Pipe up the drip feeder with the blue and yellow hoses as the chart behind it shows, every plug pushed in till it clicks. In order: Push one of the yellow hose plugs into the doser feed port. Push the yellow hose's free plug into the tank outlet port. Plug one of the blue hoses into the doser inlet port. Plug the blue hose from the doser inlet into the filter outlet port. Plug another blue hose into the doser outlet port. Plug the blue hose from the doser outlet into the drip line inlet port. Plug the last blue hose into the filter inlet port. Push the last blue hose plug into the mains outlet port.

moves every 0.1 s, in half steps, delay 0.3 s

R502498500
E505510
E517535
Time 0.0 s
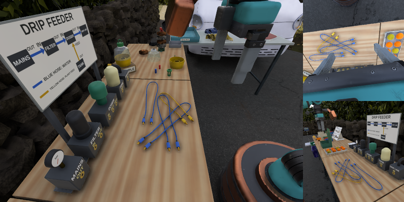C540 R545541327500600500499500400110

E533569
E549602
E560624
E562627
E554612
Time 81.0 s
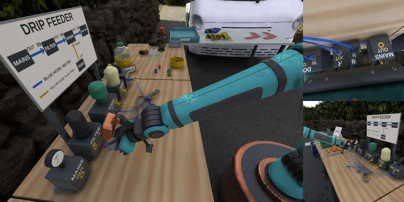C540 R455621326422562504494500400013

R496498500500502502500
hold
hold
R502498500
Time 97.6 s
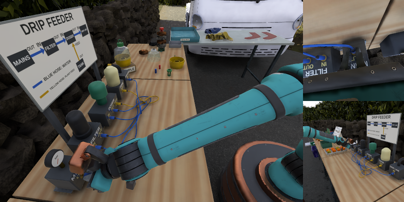C540 R443623301424565509489500401013

hold
hold
R480498502
hold
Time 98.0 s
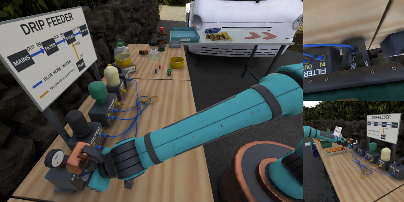C540 R442623301426566509489500401013

hold
R492498503
R504498502
R506498501
hold
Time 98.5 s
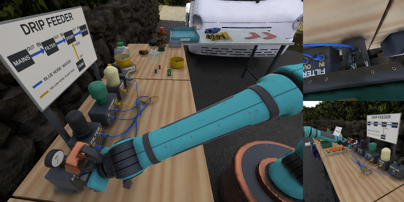C540 R441623301425566509488500401013

hold
hold
R504496502500500500517
hold
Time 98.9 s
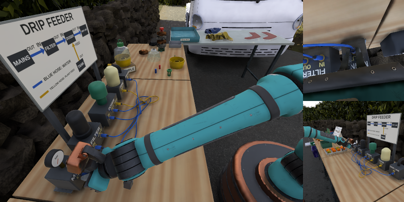C540 R441623301424564508489500401013

hold
hold
R512490499
R528474497
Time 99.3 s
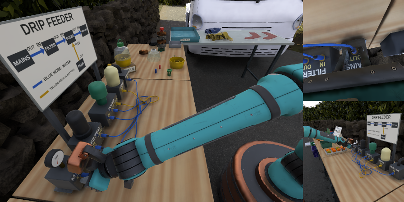C540 R441623301424564508489500401030

R548448495
R562426495
R566410495
R564404495
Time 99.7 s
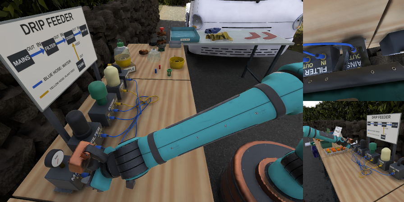C540 R444621300424564508489500401030

R558398494
R556396494
R550404497
R540420498
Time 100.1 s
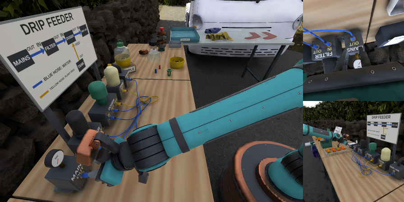C540 R455606299424564508489500401030

R526448499
R514472498
hold
hold
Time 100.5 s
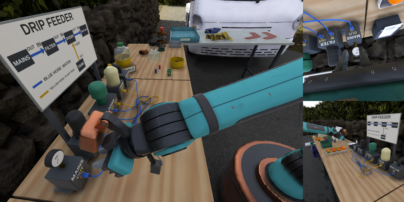C540 R463590298424564508489500401030

hold
hold
hold
hold
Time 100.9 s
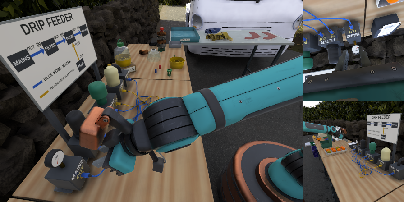C540 R464589298424564508489500401030

hold
hold
hold
hold
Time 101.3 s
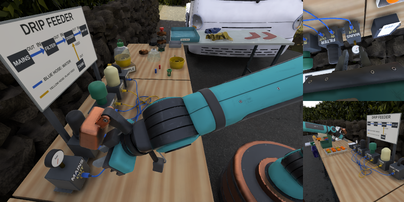C540 R464589298424564508489500401030

hold
hold
hold
hold
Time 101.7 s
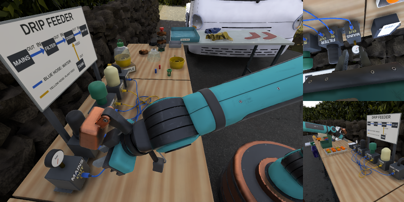C540 R464589298424564508489500401030

done
